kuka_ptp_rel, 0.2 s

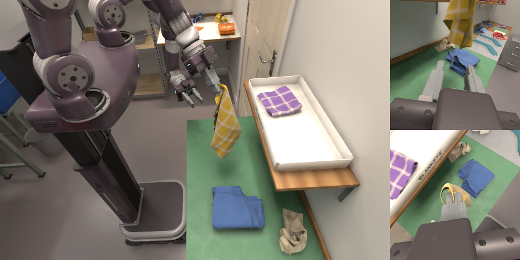R joints -40 15 35 104 114 -44 -40, 422 -67 1237, 46 -44 -77, -69 -73 0, 2. L joints 34 63 78 47 -93 -82 -9, 346 118 1032, 49 -86 -13, -87 -50 -1, 36. Torso joints 985. Base. Camera 371 -630 1653, -4 68 -73, 100 -2 -7

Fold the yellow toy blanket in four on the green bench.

R: PTP_REL {A1 0.05, A2 2.16, A3 -1.68, A4 -1.96, A5 4.41, A6 -2.59, A7 -0.65}
R: GRIP(0.5)
L: PTP_REL {A1 -4.28, A2 0.94, A3 0.87, A4 -0.30, A5 5.99, A6 -2.08, A7 -1.79}
